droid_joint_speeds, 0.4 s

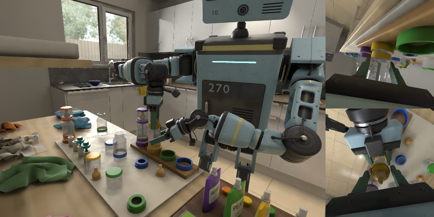R joints 92 58 -83 131 83 -92 139, 349 -236 144, 1 0 -100, 92 39 1, 60. L joints 59 3 -83 100 22 -44 27, 350 -233 75, 29 -81 -51, 94 33 1, 50. Torso joints 490. Base. Camera 907 128 380, -83 -49 -25, -51 86 3

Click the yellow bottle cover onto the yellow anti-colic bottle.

[0.17, 0.01, 0.03, -0.02, 0.19, -0.08, -0.03, 0.46, 0.00, 0.00, 0.00, 0.00, 0.00, 0.00, 0.00, 0.64, 0.000, 0.000, 0.000, 0.000]
